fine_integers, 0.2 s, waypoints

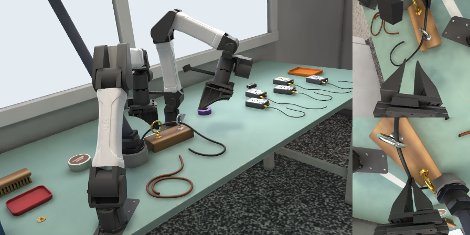R 49 134 63, -3 -7 -100, 33 -94 6, 5. L 204 192 113, -25 -56 -79, -27 82 -50, 26. Camera 407 -840 504, -26 89 -37, 97 23 -12
4900,13440,6293,30317,5147,-632,515,20351,19219,11318,2703,-26814,8084,2584

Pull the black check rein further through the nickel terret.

4892,13439,6293,30325,5143,-629,0,20324,19225,11292,2701,-26806,8078,2584
